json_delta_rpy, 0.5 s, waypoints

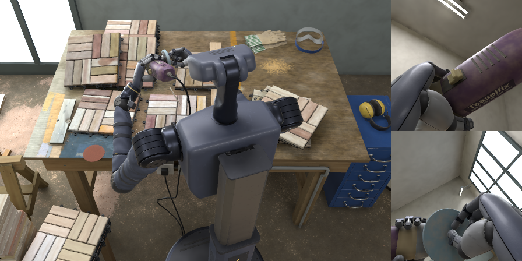R 578 29 380, -21 97 14, 82 10 56, 0, tips 17 38 120, 18 54 121, 6 45 63, -10 43 56, -22 42 51. L 499 76 426, 5 -99 9, -41 -11 -91, 44, tips 16 -7 125, 20 -68 124, 4 -63 125, -13 -69 122, -28 -77 109. Base. Camera -664 339 1380, 63 -22 -75, -32 -95 1

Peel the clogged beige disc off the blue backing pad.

{"right": {"position": {"x": -1.2, "y": -0.9, "z": 1.1}, "rotation": {"roll": -0.1, "pitch": -0.1, "yaw": 0.1}, "grip": 0.09, "thumb": {"thumb_x": 0.0, "thumb_y": -4.3, "thumb_z": -1.5}, "index": {"index_x": 0.2, "index_y": 6.7, "index_z": -4.1}, "middle": {"middle_x": 0.1, "middle_y": -1.6, "middle_z": 7.8}, "ring": {"ring_x": 0.1, "ring_y": -2.5, "ring_z": 6.2}, "little": {"little_x": 1.2, "little_y": -2.5, "little_z": 5.3}}, "left": {"position": {"x": -1.4, "y": -0.2, "z": 3.0}, "rotation": {"roll": 0.3, "pitch": 0.2, "yaw": 0.0}, "grip": 0.30, "thumb": {"thumb_x": 3.2, "thumb_y": -28.0, "thumb_z": -1.0}, "index": {"index_x": 0.2, "index_y": 8.6, "index_z": -2.1}, "middle": {"middle_x": 0.5, "middle_y": 5.6, "middle_z": -1.8}, "ring": {"ring_x": 0.7, "ring_y": 5.3, "ring_z": -1.1}, "little": {"little_x": 0.6, "little_y": 4.6, "little_z": 0.1}}}
